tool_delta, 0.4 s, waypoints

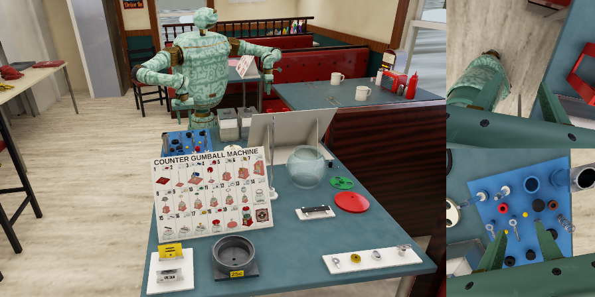R -226 598 1469, 1 100 0, -99 1 -12, 44. L 269 600 1943, 0 100 0, 12 0 -99, 56. Base. Camera 778, -2 46 89, 100 4 0

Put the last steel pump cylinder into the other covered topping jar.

R551609502499500500500 L500500500
